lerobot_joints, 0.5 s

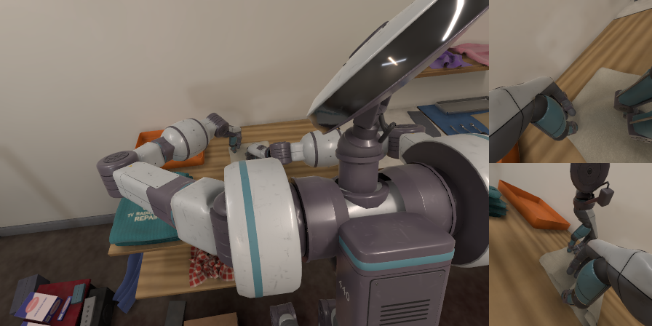R joints 87 27 -91 112 12 -66 73, 656 130 808, 22 10 -97, 88 41 24, 38, tips 21 29 153, 30 87 154, 6 87 154. L joints 92 50 -85 94 58 -44 28, 800 210 803, 0 0 -100, -90 43 0, 14, tips 22 -41 153, 30 -74 155, 5 -75 154. Torso joints 454. Base. Camera -178 213 1660, 71 -3 -71, -11 -99 -6
{"right_j1.pos": 86.6, "right_j2.pos": 26.8, "right_j3.pos": -91.1, "right_j4.pos": 111.7, "right_j5.pos": 12.3, "right_j6.pos": -65.7, "right_j7.pos": 73.2, "right_grip.pos": 32, "right_thumb_x.pos": 21.4, "right_thumb_y.pos": 29.0, "right_thumb_z.pos": 153.2, "right_index_x.pos": 30.3, "right_index_y.pos": 86.7, "right_index_z.pos": 154.3, "right_middle_x.pos": 5.8, "right_middle_y.pos": 87.4, "right_middle_z.pos": 154.0, "left_j1.pos": 92.4, "left_j2.pos": 50.3, "left_j3.pos": -85.1, "left_j4.pos": 93.9, "left_j5.pos": 57.6, "left_j6.pos": -43.5, "left_j7.pos": 27.7, "left_grip.pos": 11, "left_thumb_x.pos": 21.5, "left_thumb_y.pos": -40.6, "left_thumb_z.pos": 153.3, "left_index_x.pos": 29.8, "left_index_y.pos": -74.2, "left_index_z.pos": 155.0, "left_middle_x.pos": 5.2, "left_middle_y.pos": -75.2, "left_middle_z.pos": 154.2, "t1.pos": 453.7, "forward.pos": 0.0, "left.pos": 0.0, "turn_left.pos": 0.0}

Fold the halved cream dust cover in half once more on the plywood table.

{"right_j1.pos": 86.4, "right_j2.pos": 26.8, "right_j3.pos": -91.2, "right_j4.pos": 111.5, "right_j5.pos": 11.9, "right_j6.pos": -65.5, "right_j7.pos": 73.3, "right_grip.pos": 33, "right_thumb_x.pos": 21.4, "right_thumb_y.pos": 27.5, "right_thumb_z.pos": 153.3, "right_index_x.pos": 30.2, "right_index_y.pos": 86.8, "right_index_z.pos": 154.2, "right_middle_x.pos": 5.9, "right_middle_y.pos": 87.5, "right_middle_z.pos": 153.9, "left_j1.pos": 92.6, "left_j2.pos": 50.3, "left_j3.pos": -85.0, "left_j4.pos": 93.8, "left_j5.pos": 57.9, "left_j6.pos": -43.8, "left_j7.pos": 27.4, "left_grip.pos": 22, "left_thumb_x.pos": 21.5, "left_thumb_y.pos": -34.1, "left_thumb_z.pos": 153.3, "left_index_x.pos": 29.8, "left_index_y.pos": -84.7, "left_index_z.pos": 154.6, "left_middle_x.pos": 6.1, "left_middle_y.pos": -84.5, "left_middle_z.pos": 154.9, "t1.pos": 453.6, "forward.pos": 0.1, "left.pos": 0.0, "turn_left.pos": 0.0}
